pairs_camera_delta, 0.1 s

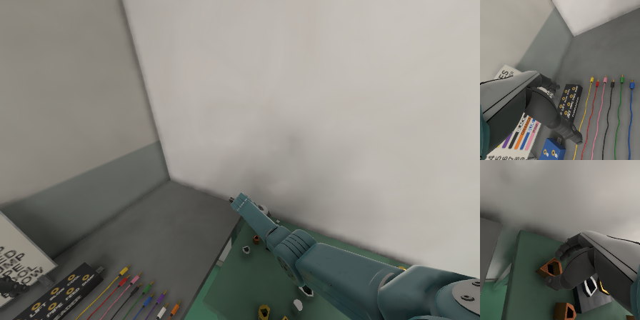R 92 306 780, 1 87 50, 86 -26 44, 47, tips 15 15 125, 24 77 125, 7 77 126. L -471 319 314, 0 87 50, 42 45 -79, 96, tips 15 12 123, 21 -106 124, 4 -106 125. Base. Head -25 30. Camera 690, 0 -87 -50

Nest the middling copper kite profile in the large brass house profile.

R: position x=-1 y=+5 z=+2 rotation rx=+0.1 ry=-0.1 rz=+0.1 grip=-9 thumb thumb_x=+0 thumb_y=+4 thumb_z=+0 index index_x=+0 index_y=-5 index_z=+0 middle middle_x=+0 middle_y=-6 middle_z=+0 | L: position x=+0 y=+0 z=+0 | base forward=+0 left=+0 turn_left=+0.0 | head pan=+0.1 tilt=+0.1
